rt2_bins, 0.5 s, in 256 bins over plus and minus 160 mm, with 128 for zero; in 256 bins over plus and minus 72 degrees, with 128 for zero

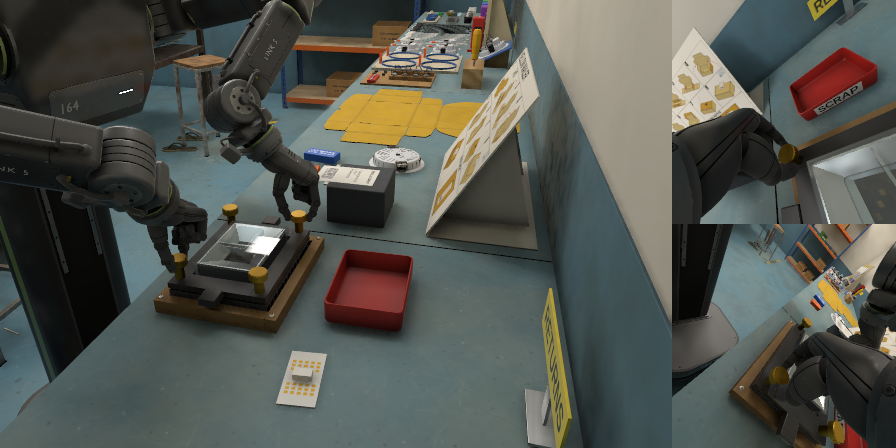R 424 -156 78, 1 -1 -100, -31 95 -2, 10, tips 13 25 104, 13 58 106, 5 37 53, -8 35 47, -18 35 43. L 499 43 76, -1 -1 -100, -88 -48 1, 11, tips 10 -23 104, 12 -55 105, 5 -38 52, -8 -35 48, -18 -35 43. Base. Camera 929 -601 473, -43 77 -47, 87 49 -1

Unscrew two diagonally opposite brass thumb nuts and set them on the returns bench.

0 128 127 131 128 128 155 255 127 128 128 128 128 128 128 128 128 128 128 128 128 129 127 128 127 132 128 128 156 255 129 128 128 128 128 128 128 128 128 128 128 128 128 127 128 128 128 128
